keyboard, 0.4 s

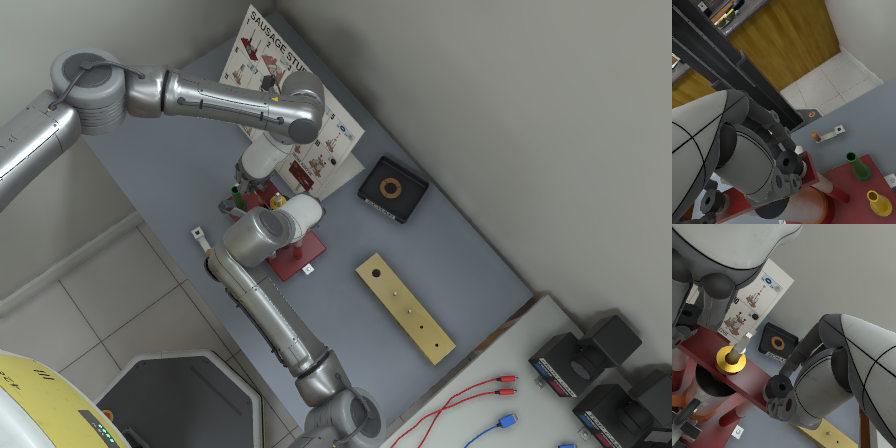R -6 1078 348, 0 100 0, 71 0 70, 15, tips 15 29 134, 16 72 135, 7 49 68, -11 46 60. L -89 1078 448, 0 100 0, 70 0 72, 25, tips 15 -29 134, 26 -71 135, 7 -70 135, -11 -46 60. Base. Camera 1340, 6 95 31, 100 -7 0

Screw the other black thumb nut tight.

R> d1 q38 z7 thumb -1 -7 0 index 0 8 0 middle 0 -1 4 ring 0 -1 3 L> d1 q37 z10 thumb -1 7 0 index 0 -7 0 middle 0 -7 0 ring 0 1 4
